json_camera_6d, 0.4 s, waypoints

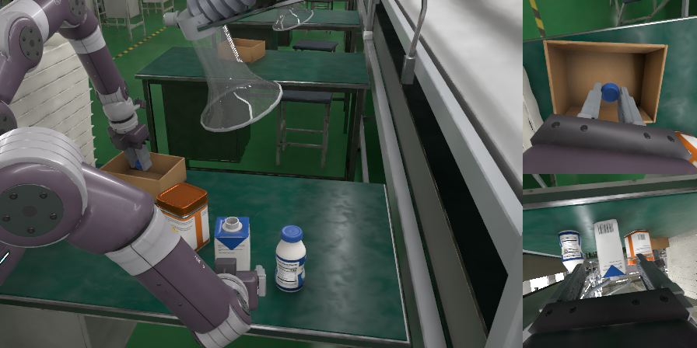R -55 174 796, -1 -2 100, -100 1 -1, 90. L -326 -30 1251, 13 75 65, 89 20 -42, 31. Camera 653, 0 -88 -48
{"right": {"position": [-0.055, 0.174, 0.796], "rotation": [0.009, 1.000, 0.017, -1.000, 0.009, -0.011], "gripper": 0.090}, "left": {"position": [-0.326, -0.030, 1.251], "rotation": [0.444, -0.627, 0.640, 0.886, 0.202, -0.417], "gripper": 0.031}}

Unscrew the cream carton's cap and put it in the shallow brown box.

{"right": {"position": [-0.054, 0.174, 0.796], "rotation": [0.009, 1.000, 0.017, -1.000, 0.009, -0.012], "gripper": 0.090}, "left": {"position": [-0.346, -0.011, 1.303], "rotation": [0.396, -0.673, 0.625, 0.909, 0.193, -0.368], "gripper": 0.027}}
